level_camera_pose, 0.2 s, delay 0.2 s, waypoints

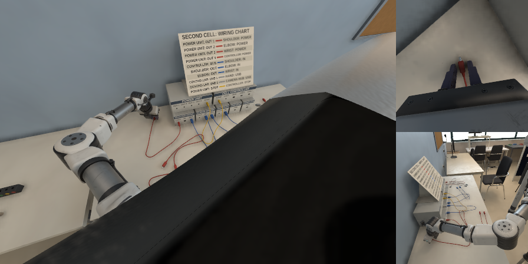R -288 619 623, 3 94 35, 100 0 -10, 26. Base. Head -37 51. Camera 634, 0 78 63, 100 0 0
R428655406503594535600500490026 B500500500 E500500

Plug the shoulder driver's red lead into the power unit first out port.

R428655406503594535600500490000
